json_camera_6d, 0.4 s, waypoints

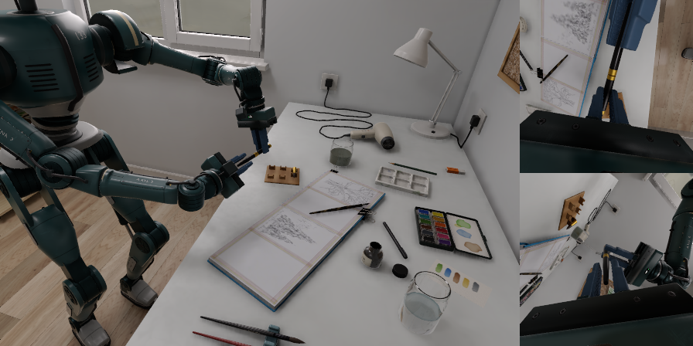R -42 -33 936, 58 -42 70, -62 -78 5, 19. L 8 -73 995, 19 91 38, -79 -8 60, 12. Base. Camera 1368, 3 -85 -53
{"right": {"position": [-0.042, -0.033, 0.936], "rotation": [-0.529, 0.463, 0.711, -0.621, -0.783, 0.047], "gripper": 0.019}, "left": {"position": [0.008, -0.073, 0.995], "rotation": [-0.578, 0.416, -0.702, -0.793, -0.082, 0.604], "gripper": 0.012}, "base": [0.000, 0.000, 0.000]}

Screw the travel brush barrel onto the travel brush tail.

{"right": {"position": [-0.040, -0.036, 0.940], "rotation": [0.218, 0.909, 0.355, -0.787, -0.051, 0.614], "gripper": 0.019}, "left": {"position": [0.008, -0.074, 0.996], "rotation": [-0.570, 0.417, -0.708, -0.798, -0.077, 0.597], "gripper": 0.000}, "base": [0.000, 0.000, 0.000]}
